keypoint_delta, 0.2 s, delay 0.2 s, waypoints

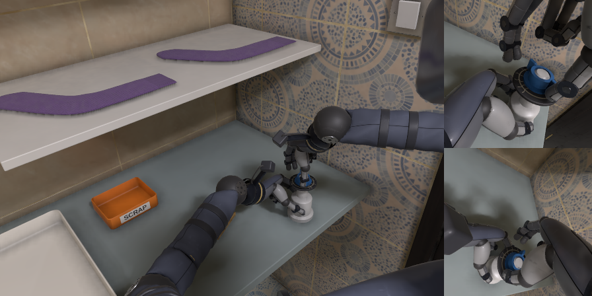R 161 541 713, 0 100 1, -22 -1 98, 57, tips 16 11 125, 24 83 125, 6 84 125, -10 40 66, -22 39 59. L 172 633 712, 78 61 -14, -18 1 -98, 46, tips 16 -11 125, 24 -72 125, 6 -72 125, -10 -41 58, -21 -41 52. Base. Camera 674, -3 54 84, 100 5 0

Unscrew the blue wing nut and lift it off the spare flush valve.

R503500501500501495498501504t498497500i500499500m500500500r500500500l500500500 L500505500501500514496501485t501466493i498516496m499516495r499498498l500499499 B500500500
